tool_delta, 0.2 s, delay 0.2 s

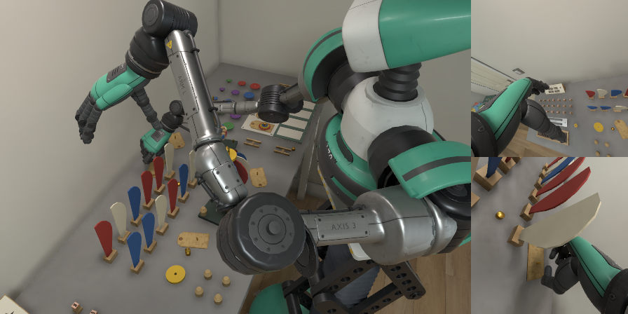R -288 944 1019, -28 94 21, -61 0 -79, 7, tips 18 31 106, 18 62 107, 6 43 74, -10 40 66, -21 39 60. L -199 433 553, 0 100 0, 99 0 13, 96, tips 15 12 123, 21 -106 124, 4 -106 125, -13 -107 122, -28 -104 102. Base. Camera 975, 0 68 74, 100 0 0

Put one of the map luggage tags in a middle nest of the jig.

R505499507500500500501t500499500i500501500m500500500r500500500l500500500 L500500500 B500500500
